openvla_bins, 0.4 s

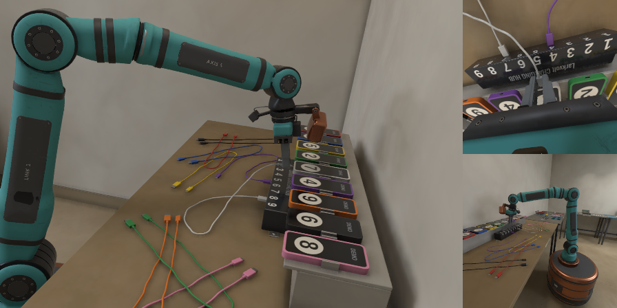R 154 22 1041, 11 94 33, 20 -35 92, 11. Camera 513, 10 -92 -37

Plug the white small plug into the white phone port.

131 129 127 128 128 128 0
